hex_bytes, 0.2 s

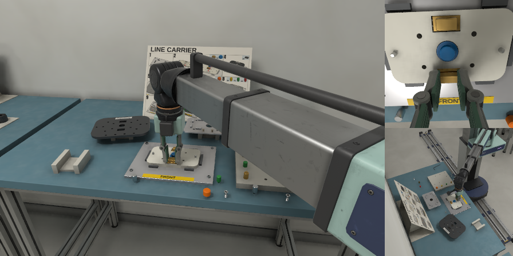R -59 390 578, 0 100 0, 99 0 -13, 21. Base. Camera 1279, 0 46 89, 100 0 0

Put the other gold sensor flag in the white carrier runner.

80C7FE800800800800E3C800800800
